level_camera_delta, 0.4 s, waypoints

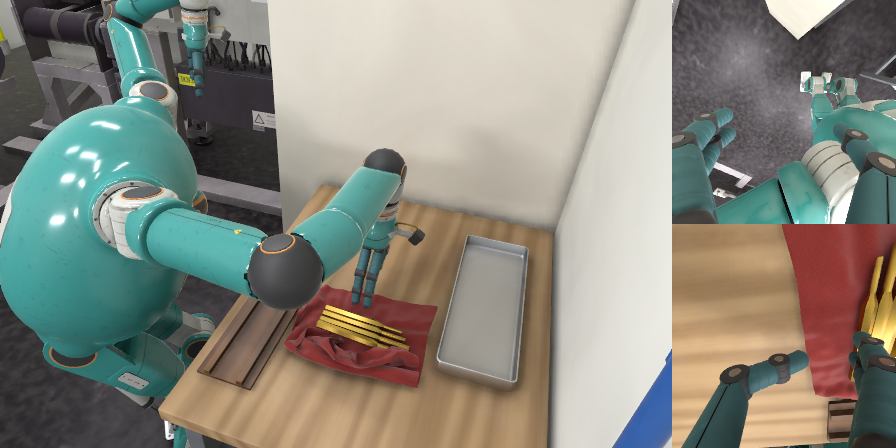R 85 666 724, 0 100 0, -40 0 -92, 47, tips 0 14 129, 12 79 145, -12 79 145. L -345 482 1231, -9 99 -3, 25 -1 -97, 106, tips 0 62 145, 12 -61 146, -12 -61 146. Base. Camera 1583, 1 60 80, 100 -1 0

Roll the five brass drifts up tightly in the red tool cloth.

R498480497500500500523t500460517i500483502m500483502 L500500500500500500501t500501500i500501500m500500500 B500500500
